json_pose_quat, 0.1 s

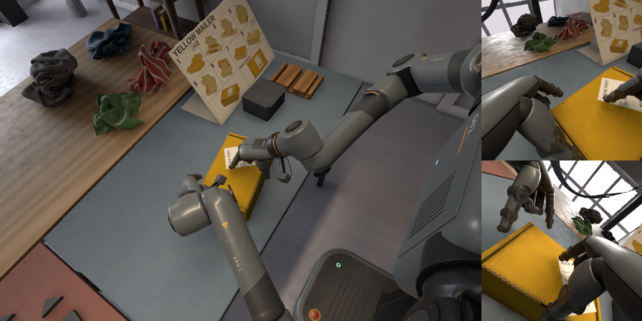R 505 -24 95, 16 3 -99, 97 19 16, 62, tips 17 -8 123, 28 97 126, 6 44 75, -13 40 67. L 556 94 100, -13 -45 -88, -99 14 8, 71, tips 17 13 122, 29 -106 124, 6 -43 75, -13 -41 67. Base. Camera 230 311 794, 37 -41 -83, -83 -55 -10
{"right": {"position": [0.505, -0.024, 0.095], "rotation": [0.051, 0.633, 0.770, 0.061], "gripper": 0.062, "thumb": [0.017, -0.008, 0.123], "index": [0.028, 0.097, 0.126], "middle": [0.006, 0.044, 0.075], "ring": [-0.013, 0.040, 0.067]}, "left": {"position": [0.556, 0.094, 0.100], "rotation": [0.205, 0.642, -0.728, 0.129], "gripper": 0.071, "thumb": [0.017, 0.013, 0.122], "index": [0.029, -0.106, 0.124], "middle": [0.006, -0.043, 0.075], "ring": [-0.013, -0.041, 0.067]}, "base": [0.000, 0.000, 0.000]}

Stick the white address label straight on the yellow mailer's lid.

{"right": {"position": [0.505, -0.024, 0.092], "gripper": 0.063, "thumb": [0.016, -0.008, 0.123], "index": [0.029, 0.101, 0.124]}, "left": {"position": [0.570, 0.089, 0.101], "rotation": [0.199, 0.592, -0.776, 0.090], "thumb": [0.016, 0.013, 0.121], "index": [0.029, -0.106, 0.123]}}
